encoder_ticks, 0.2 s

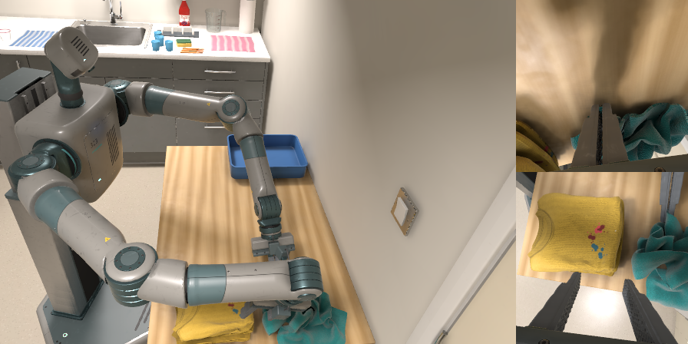R joints 92 37 -87 50 -74 109 -87, 690 -371 941, -32 22 -92, 93 28 -25, 61. L joints 97 -3 -128 68 -68 25 -10, 736 -181 800, 27 -48 -83, 94 31 13, 3. Torso joints 632. Base. Camera 704 -914 1798, -7 79 -61, 98 16 8
3093,2468,1060,2621,1202,3286,1053,61,3157,2012,595,2823,1269,2333,1936,3,632,0,0,2048

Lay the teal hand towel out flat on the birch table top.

3098,2527,1086,2691,1228,3270,1070,61,3197,2008,582,2843,1262,2341,1967,2,632,0,0,2048
